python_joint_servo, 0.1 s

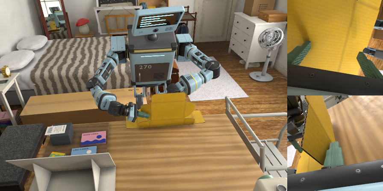R joints 85 34 -60 74 126 -62 -62, 585 -80 920, -3 93 -38, 98 -6 -20, 0. L joints 110 27 -102 99 99 -69 -20, 437 52 829, -21 -21 -95, -98 1 21, 109. Torso joints 408. Base. Camera 1683 -152 1767, -84 4 -54, 7 100 -3
right.servo_j([1.477, 0.592, -1.050, 1.293, 2.191, -1.090, -1.082])
right.gripper.move(0.000)
left.servo_j([1.928, 0.464, -1.776, 1.730, 1.721, -1.200, -0.349])
left.gripper.move(0.109)
torso.move(0.408)
base.move(0.000, 0.000, 0.000)

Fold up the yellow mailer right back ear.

right.servo_j([1.493, 0.630, -1.098, 1.404, 2.147, -1.126, -1.141])
left.servo_j([1.917, 0.459, -1.778, 1.713, 1.730, -1.201, -0.368])
left.gripper.move(0.110)
